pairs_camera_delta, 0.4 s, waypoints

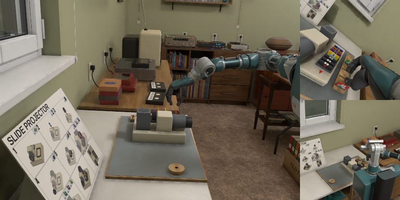R 118 13 1410, -19 93 30, -98 -19 -5, 18, tips 15 30 124, 24 63 126, 7 63 125, -10 40 65, -21 39 58. Camera 555, 4 -95 -31

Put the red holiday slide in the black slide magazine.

position x=+9 y=+16 z=+28 rotation rx=-0.1 ry=-0.5 rz=-0.2 grip=+1 thumb thumb_x=+0 thumb_y=-1 thumb_z=+0 index index_x=+0 index_y=+0 index_z=+0 middle middle_x=+0 middle_y=+0 middle_z=+0 ring ring_x=+0 ring_y=+0 ring_z=+1 little little_x=+0 little_y=+0 little_z=+2
